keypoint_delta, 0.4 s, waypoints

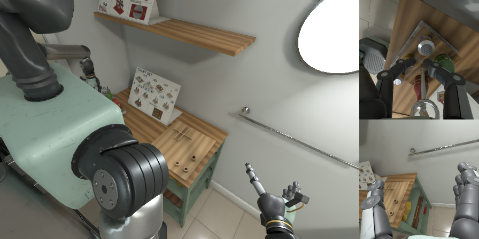R 313 499 263, 32 21 92, 89 25 -37, 126, tips 0 -75 145, 23 74 147, 0 74 147, -23 74 147. L -568 713 996, -1 100 -1, 31 1 95, 12, tips 0 16 145, 23 -103 129, 0 -13 146, -23 -102 129. Base. Camera 851, 3 68 73, 100 -4 0

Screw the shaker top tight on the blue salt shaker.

R500500500i500500500m500500500r500500500 L491498508485499494520500508t500498500i500500500m500501500r500500500 B500500500
